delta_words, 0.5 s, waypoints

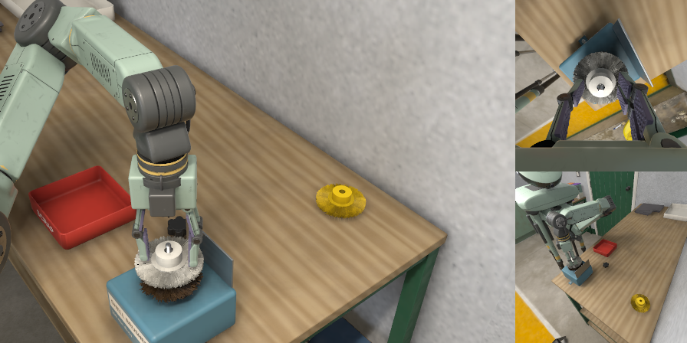R -101 610 619, 0 100 0, 100 0 6, 56. Base. Camera 1610, 3 60 80, 100 -4 0

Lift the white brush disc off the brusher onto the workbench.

R right 0 tipaway 0 close 23 B500500500
